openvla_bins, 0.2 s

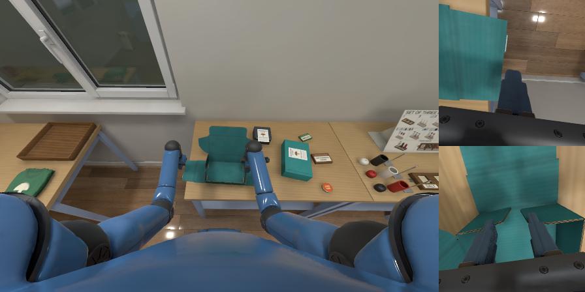R 167 129 894, 0 54 84, -5 84 -54, 46. L -248 134 935, -4 57 82, -99 -11 3, 0. Base. Head 0 55. Camera 890, 0 -58 -82

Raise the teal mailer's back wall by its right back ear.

128 128 128 128 128 128 68 128 128 128 128 128 128 1 128 128 128 128 128
